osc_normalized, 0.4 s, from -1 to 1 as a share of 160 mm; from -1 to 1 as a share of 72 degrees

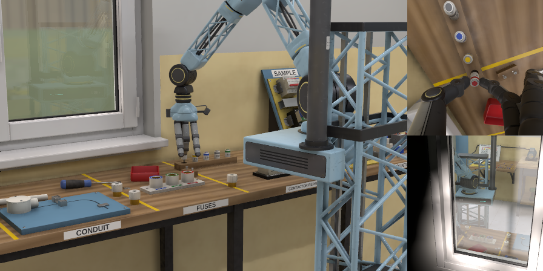R 699 1 80, -1 0 -100, -86 51 1, 17, tips 0 -22 175, 30 112 167, 0 18 178, -30 115 166. Camera -1004 1473 547, 72 -67 -18, -68 -73 0

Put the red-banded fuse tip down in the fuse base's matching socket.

[-0.257, 0.203, 0.322, 0.000, -0.002, 0.003, 0.98, 0.000, 0.000, 0.000, 0.000, -0.047, 0.029, 0.000, 0.000, 0.000, 0.000, -0.050, 0.029]
